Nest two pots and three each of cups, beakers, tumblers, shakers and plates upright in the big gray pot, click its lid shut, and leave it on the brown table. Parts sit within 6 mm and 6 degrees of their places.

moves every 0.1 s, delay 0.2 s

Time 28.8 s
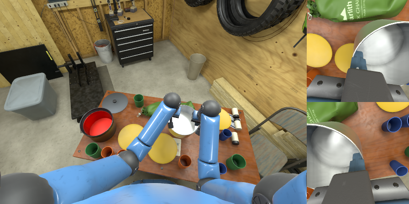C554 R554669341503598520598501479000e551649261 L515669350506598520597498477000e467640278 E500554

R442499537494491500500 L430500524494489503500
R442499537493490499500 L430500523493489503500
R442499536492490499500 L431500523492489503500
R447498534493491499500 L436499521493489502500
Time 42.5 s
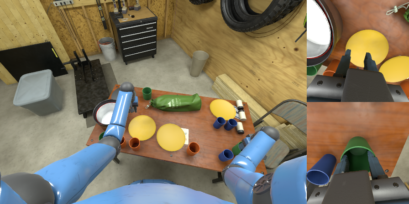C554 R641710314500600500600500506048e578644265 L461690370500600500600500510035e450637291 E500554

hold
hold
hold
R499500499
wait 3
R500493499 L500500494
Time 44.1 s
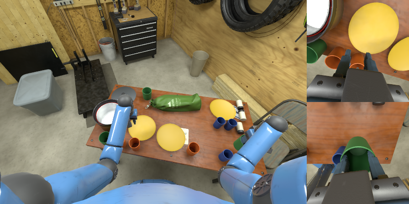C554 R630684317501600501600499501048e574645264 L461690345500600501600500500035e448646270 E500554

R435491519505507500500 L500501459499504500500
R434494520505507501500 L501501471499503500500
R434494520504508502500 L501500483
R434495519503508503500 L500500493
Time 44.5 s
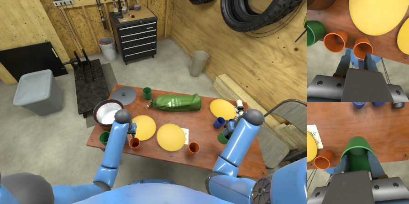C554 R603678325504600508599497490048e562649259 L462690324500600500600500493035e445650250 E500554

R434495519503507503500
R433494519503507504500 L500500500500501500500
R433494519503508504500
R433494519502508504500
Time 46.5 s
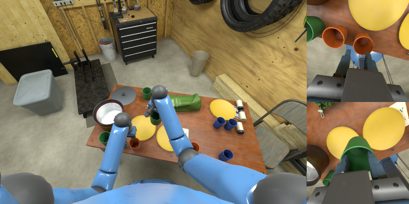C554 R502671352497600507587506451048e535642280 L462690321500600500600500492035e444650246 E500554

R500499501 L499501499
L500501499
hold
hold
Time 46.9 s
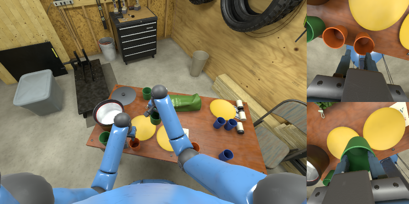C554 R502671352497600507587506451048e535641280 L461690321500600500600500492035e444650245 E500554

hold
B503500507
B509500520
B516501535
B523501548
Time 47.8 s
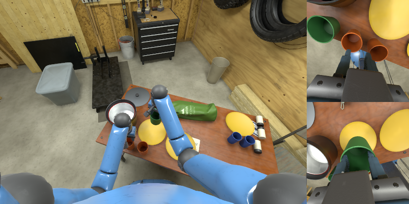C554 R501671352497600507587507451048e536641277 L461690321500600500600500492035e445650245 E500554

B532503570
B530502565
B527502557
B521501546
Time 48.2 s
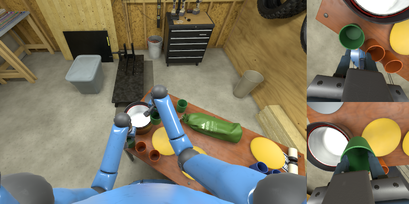C554 R502671352497600507587506451048e536641277 L461690321500600500600500492035e445650245 E500554

B515500533
B508500518
hold
hold
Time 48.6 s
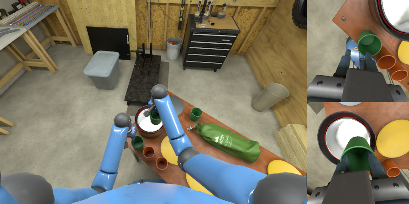C554 R502672352497600507587506451048e536641278 L462691320500600500600500492035e445650244 E500554

hold
hold
hold
hold
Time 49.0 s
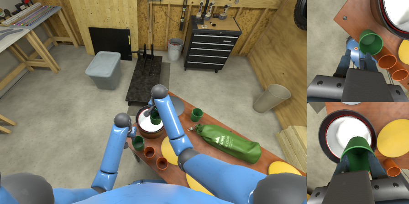C554 R502671352497600507587506451048e535641281 L461690321500600500600500492035e444651246 E500554

hold
hold
hold
R501505500498497499500
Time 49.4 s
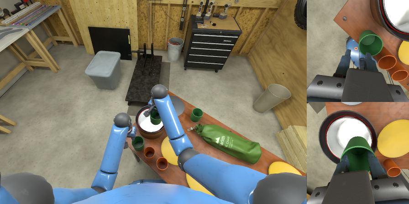C554 R502671352497600507587506451048e535641280 L461691321500600500600500492035e444650245 E500554

R502513501496494498500
R502525501495494497500
R501537501496496498500
R500543500
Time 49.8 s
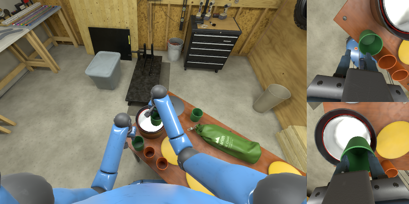C554 R502676352498600503590503456048e535641281 L461690321500600500600500492035e444650245 E500554

R501544499
R501543499
R500540499
R500530500
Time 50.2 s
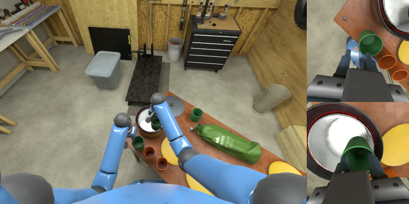C554 R502695352500600500591500458048e535641280 L461690321500600500600500492035e444650245 E500554

R500519500500500500492
R500510500
R500504499
R500501500
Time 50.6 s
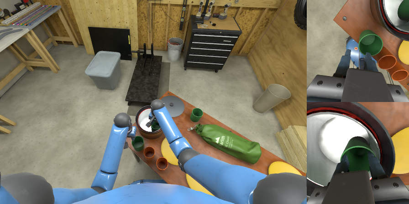C554 R502706352500600500591500458048e535642280 L461690321500600500600500492035e444650245 E500554

hold
R500500500
hold
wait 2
R500492500500500500495
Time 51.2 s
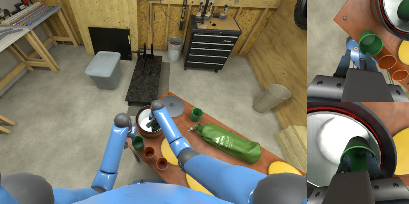C554 R502707352500600500591500458040e535642280 L461690321500600500600500492035e444650245 E500554

R500483500 L501500500
R500471500 L505503500500501500500
R503463500 L510507500500503500500
R517464505500497500500 L517512501500506500500
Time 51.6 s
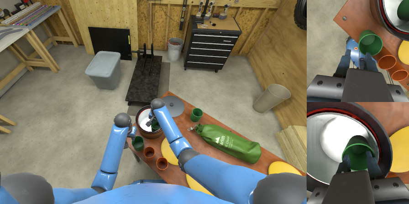C554 R502702352500600500591500458040e536642280 L462691321500600500600500491035e444650245 E500554

R533471511500494500500 L522516501500507500500
R549484516499491499500 L520514501500506500500
R560496520499489499500 L514510501500504500500
R563505521500488500500
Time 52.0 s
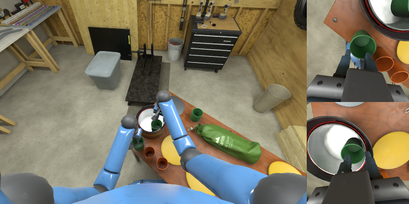C554 R512688356499600501593501464035e538642281 L470697322500600500599500483035e445650247 E500554

R562510520500489500500 L501501500500501499500
R561511520500489499500
R562511521501488499500
R562512521501488499500
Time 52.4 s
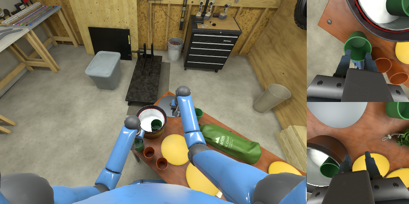C554 R539691365499600500598501481035e546641285 L472698322500600500598500480035e445650247 E500554

R561512520500489499500
R556510519500490500500
R547509516501492500500
R533506511501494499500
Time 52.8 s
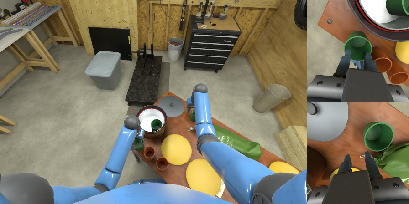C554 R566696374500600499600500498035e556636293 L472698322500600500598500480035e445650247 E500554

R519503506500496499500
R508501503
hold
hold
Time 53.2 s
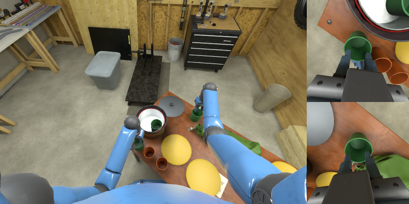C554 R579698378499600499600501506035e563630300 L472698322500600500598500480035e445650247 E500554

hold
hold
hold
R500505500 L500505500
R500511500 L500512500
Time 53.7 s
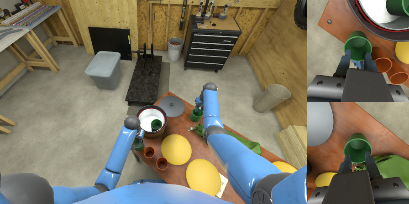C554 R579698378500600500600500506035e563630301 L472698322500600500598500480035e445650247 E500554

R500517500 L500518500
R500521500 L500521500
R500519500501500500500 L500518500
R500513500501500500516 L500514500500499500516
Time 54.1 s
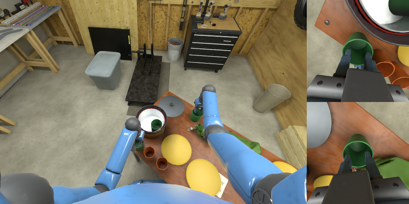C554 R579706378500600499600500506035e564628302 L472706322500600500598500480035e445650247 E500554

R500508500 L500508499
R500504500 L500504499
hold
L500501500
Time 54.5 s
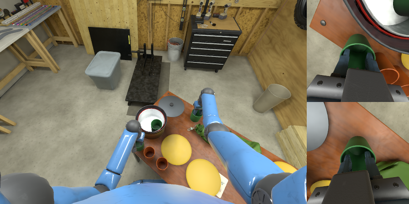C554 R579710378500600500600500506035e564627303 L472710322500600500598500481046e445650247 E500554

hold
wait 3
R500493500 L500493500
R500484500 L500485500
R500471500 L497477501
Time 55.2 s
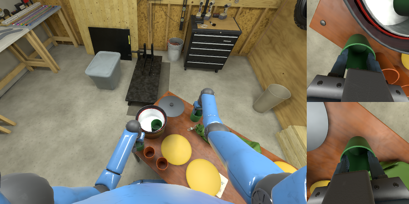C554 R579710379500600500600500506047e564627304 L472710322500600500598500481048e445650247 E500554

R500458499 L491472502501500501500
R501446495 L477472506502500501500
R502440490501500499500 L461473511503501501500
R504442480502500499500 L448473516503500502500
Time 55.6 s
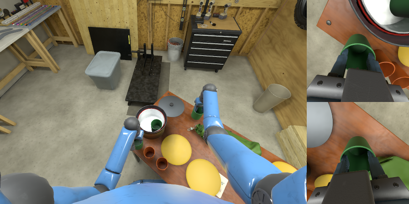C554 R579695378500600501600500506048e563631299 L469699323500600501598501481048e445650246 E500554

R506449469504500498500 L442472518504500502500
R509465457507500497500 L440472519505500502500
R512481448508500497500 L439472519505500502500
R513493447507500497500 L438471518504500503500
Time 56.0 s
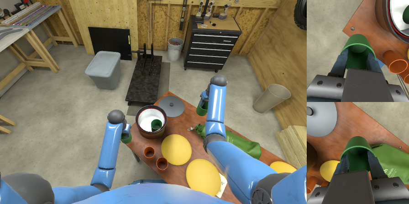C554 R582671368503600507600497506048e562639287 L446687329498600506598503480048e444650249 E500554

R511499452505500498500 L439471519504500503500
R507503466502500499500 L445475518504500502500
R504505480 L452479516504500502500
R502504491 L466485512
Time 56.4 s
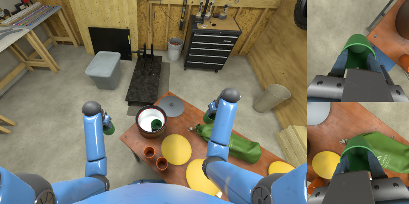C554 R586668349506598516600493506048e560646271 L423676337496599512598506481048e441649258 E500554

L480491507501500502500
L491495503
hold
hold
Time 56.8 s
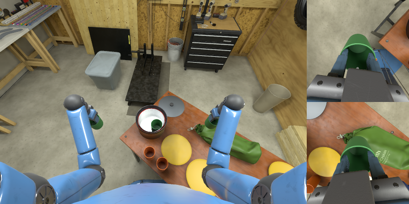C554 R587669343506598517600493506048e560647266 L407670341494599516598509481048e436647265 E500554

hold
hold
R493500503 L507498502502500500500
R484500507500499500500 L517495504503501500500
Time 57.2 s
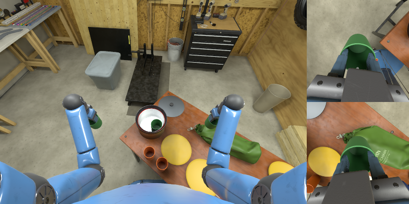C554 R587669343506598516600493506048e559647266 L407669342494599516598510481048e435647265 E500554

R470501513500498500500 L533495507502503500500
R456501518499497500500 L548497509501504500500
R445501522498496501500 L558500511500505499500
R438502525497496502500 L564501513500506498500
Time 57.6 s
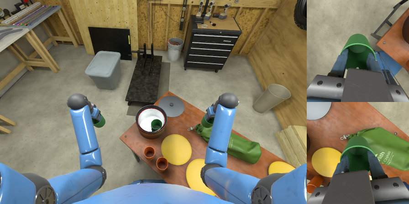C554 R580670346506598516599493507048e558647267 L415668343494598519597510479048e438648265 E500554

R435502526497496502500 L568502514499506497500
R435502526496496502500 L568502513498506497500
R435502525494496502500 L568503512497507497500
R436501524493496502500 L568503512496506497500
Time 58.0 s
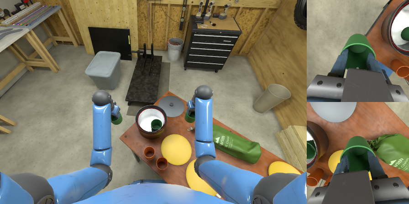C554 R554671356504599512599494513048e552645276 L442668349497598519595509471048e444647267 E500554

R442501523494497502500 L562504510494505498500
R450501520496497502500 L554505508494505498500
R464500514498497502500 L539506506495504499500
R479499508499498501500 L523505503496502500500
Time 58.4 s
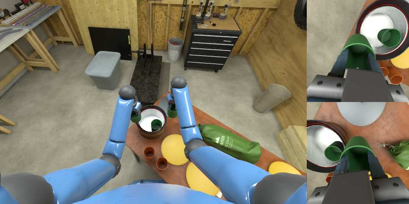C554 R526672367502600503598498519048e542637290 L471670354501599512593504463048e452644276 E500554

R491499503 L510503501497501500500
R497499501
hold
R500499500
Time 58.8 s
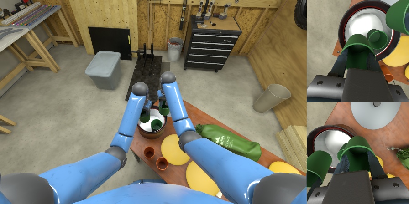C554 R515672371501600500598499522048e536632296 L482673356501600505591501459048e457641282 E500554

hold
hold
L500499500
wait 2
L500499500
L500502499499500500500
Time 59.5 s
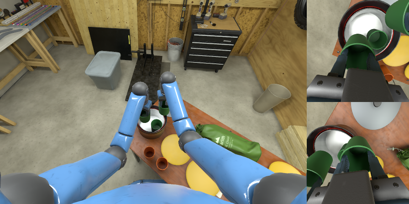C554 R515672371500600500598500522048e536632296 L482673356502600505591501459048e457641282 E500554

L499508498496500501500
L499519498496500501500
L500531499498500501500
L500539499
L500541499
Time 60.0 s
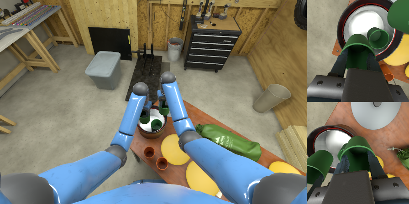C554 R515672371500600500598500522048e537632296 L482677356501600501591500459048e457641282 E500554

L500542499
L500540500
L500533500
L500522500
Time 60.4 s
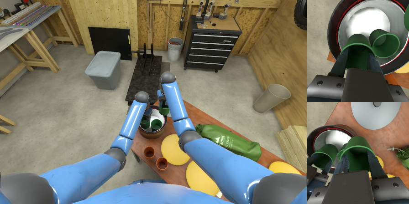C554 R515672371500600500598500522048e537632296 L482697356500600500591500459048e456642280 E500554

L500513500500500500492
L500506500
L500502499
hold
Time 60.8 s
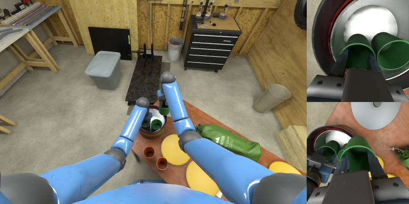C554 R515672371500600500598500522048e537632296 L482706356500600500591500459048e456642280 E500554

hold
hold
hold
hold
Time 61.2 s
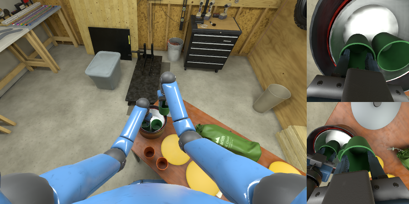C554 R515672371500600500598500522048e537632296 L482707355500600500591500459040e456642280 E500554

L500492500500500500495
L500483500
L500472499
L501464496500500500489
L504467481
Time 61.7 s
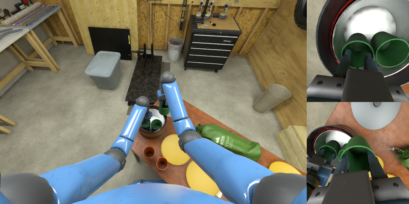C554 R515672371500600500598500522048e537632296 L482702355500600500591500459035e456642280 E500554

R499499499 L506477463499501500500
R496496499 L508488446
R491493499500498500500 L511495436500501500500
R479493499500496500500 L511502432500502500500
